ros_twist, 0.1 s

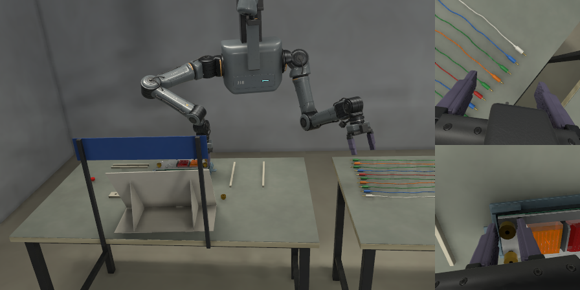R 307 -297 61, -1 0 -100, -8 -100 0, 31. L 553 435 187, 39 15 -91, 34 -94 0, 94. Base. Camera 2117 -219 958, -91 0 -40, 3 100 -7

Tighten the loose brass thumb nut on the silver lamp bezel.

right_twist: {linear: {x: 0.005, y: 0.003, z: 0.004}, angular: {x: 0.04, y: -0.02, z: 2.09}}
right_gripper: {position: 0.031}
left_twist: {linear: {x: 0.000, y: 0.000, z: 0.000}, angular: {x: 0.00, y: 0.00, z: 0.00}}
left_gripper: {position: 0.094}
cmd_vel: {linear: {x: 0.000, y: 0.000}, angular: {z: 0.00}}
